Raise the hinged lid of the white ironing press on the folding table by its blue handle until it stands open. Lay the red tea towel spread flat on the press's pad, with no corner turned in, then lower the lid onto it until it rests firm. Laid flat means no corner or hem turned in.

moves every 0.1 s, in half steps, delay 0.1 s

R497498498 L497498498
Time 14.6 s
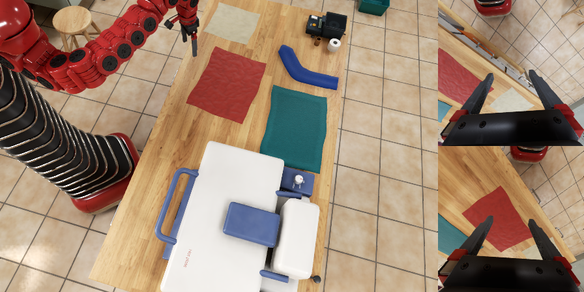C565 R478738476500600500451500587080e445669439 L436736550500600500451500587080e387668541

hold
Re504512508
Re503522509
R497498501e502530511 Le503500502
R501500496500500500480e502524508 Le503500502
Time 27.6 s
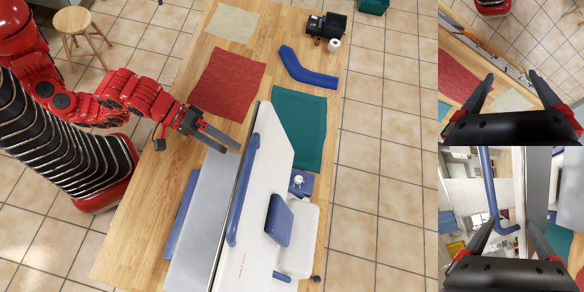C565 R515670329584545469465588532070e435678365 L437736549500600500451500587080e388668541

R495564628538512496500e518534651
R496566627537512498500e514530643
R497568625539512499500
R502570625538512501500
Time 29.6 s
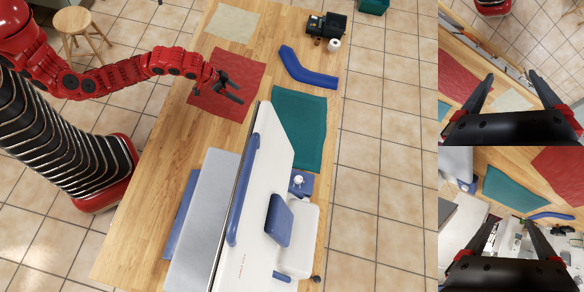C565 R531744421574568500486516598070e435715429 L436736550500600500451500587080e388668541

R524600576524506506500
R519584563520504506500
R512560544514502504500
R505532525
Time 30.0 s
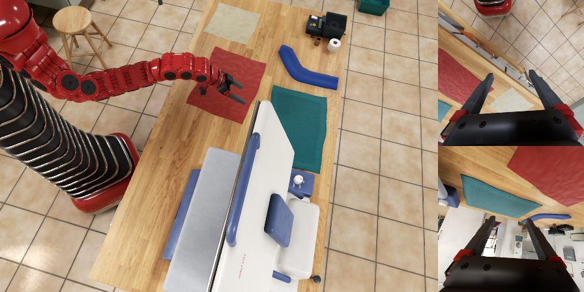C565 R536761434571570506489503599070e437722428 L437736550500600500451500587080e388668541

R501510510504500501500
hold
hold
hold
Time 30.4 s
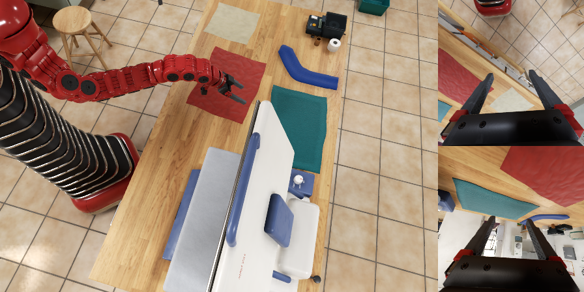C565 R536764436570571508489500599070e438723427 L436736550500600500451500587080e388668541

R498498499
hold
R498502499 L497502498
R498510499e506516499 L497512498e504512501
R498526499e506532499 L496528499e504530501
R498544499e506548499 L497544501e504548501
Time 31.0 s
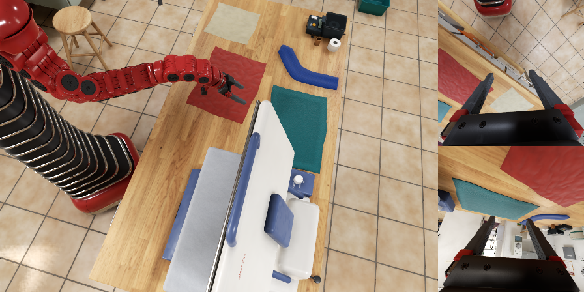C565 R536764436570571508489500599070e439724427 L436737550500600500451500587080e387668541

R498558499e504556498 L497558501e506556499
R498562499e502560497 L498564499e506560499
R497562501e501560498 L498562499e504560501
R497552501e503552499 L498552499e504552498
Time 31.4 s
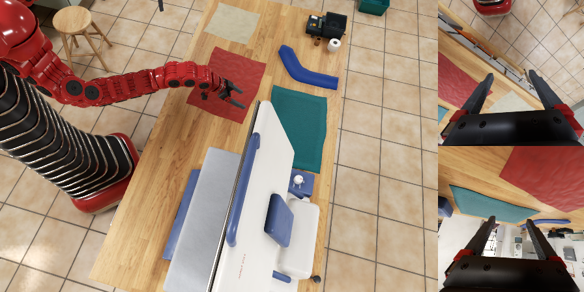C565 R536774436570571508489500599070e439733426 L436746550500600500451500587080e388677541

R497548501e503550499 L498550499e506552499
R497548498e504550498 L497550498e506550499
R497548498e504550498 L497548498e504552501
R498546499e504546498 L496544499e503550499
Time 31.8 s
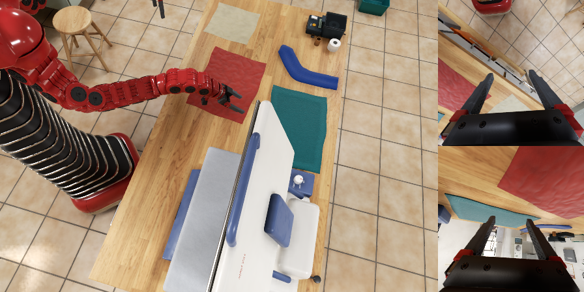C565 R536783436570571508489500599070e439742427 L437756550500600500451500587080e388686540

R497542501e504544498 L497542501e504546501
R497536501e504544501 L497538501e504544501
R497524501e504532501 L498526499e504532501
Le504516501
